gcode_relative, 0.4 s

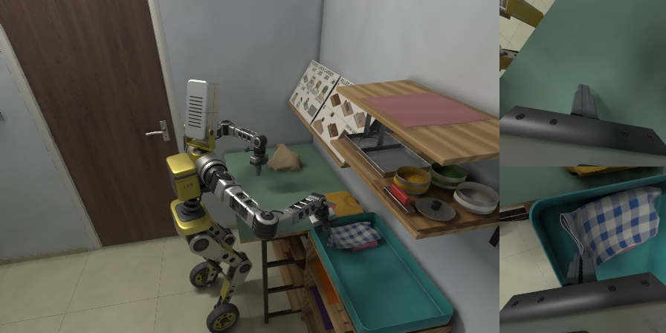R 444 -475 858, 31 -10 -95, 91 -27 33, 3. L 383 94 878, -13 -5 -99, 93 33 -14, 0. Base. Camera -256 -1189 1826, 35 77 -53, 90 -44 -5

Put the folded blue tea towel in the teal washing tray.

T1 G91 G1 X-3.5 Y1.2 Z-5.1 A0.3 B0.8 C0.0 S0.0
